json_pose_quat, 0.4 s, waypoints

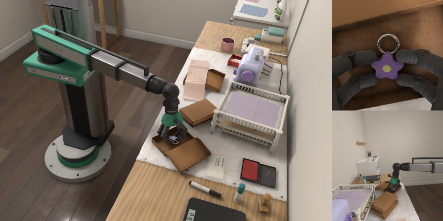R 303 772 6, 17 15 -97, 67 -75 0, 22, tips 19 -21 129, 18 18 130, -18 19 130, -18 -22 131. Camera 1249 977 1007, -74 -19 -65, -30 95 5
{"arm": {"position": [0.303, 0.772, 0.006], "rotation": [0.042, -0.928, -0.354, -0.107], "gripper": 0.022, "thumb": [0.019, -0.021, 0.129], "index": [0.018, 0.018, 0.130], "middle": [-0.018, 0.019, 0.130], "ring": [-0.018, -0.022, 0.131]}}

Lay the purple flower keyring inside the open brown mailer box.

{"arm": {"position": [0.303, 0.772, -0.001], "rotation": [0.003, -0.934, -0.357, -0.001], "gripper": 0.008, "thumb": [0.018, -0.019, 0.128], "index": [0.018, 0.010, 0.126], "middle": [-0.018, 0.009, 0.126], "ring": [-0.018, -0.008, 0.123]}}
